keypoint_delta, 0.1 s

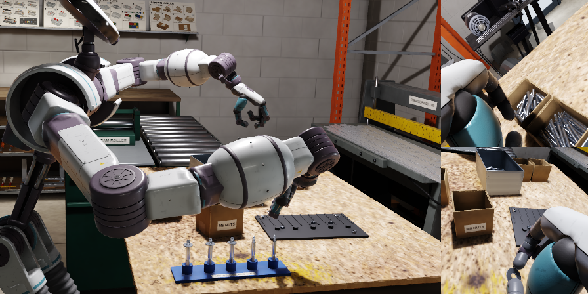R 152 477 1405, -35 93 9, 22 -1 98, 7, tips 24 37 133, 27 74 136, 9 55 79. L 130 393 2149, 0 100 0, -100 0 0, 8, tips 24 -38 133, 26 -79 136, 9 -54 93. Base. Camera 615, 1 21 98, 100 -4 0

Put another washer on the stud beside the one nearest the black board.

R487515455482490520482491505t501506498i501495498m500500500 L500500500504499500495499500t500500500i500500500m500500500 B500500500
